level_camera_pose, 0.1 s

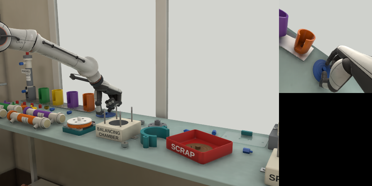R -168 369 1364, 3 100 5, 54 -5 84, 14, tips 24 41 155, 25 92 157, 9 61 105, -14 57 93, -30 56 85. Camera 375, 0 19 98, 100 1 0
R458592591503600505554495584014t500500500i500500500m500500500r500500500l500500500

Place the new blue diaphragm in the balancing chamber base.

R458592591503600505554495584009t500505500i500494500
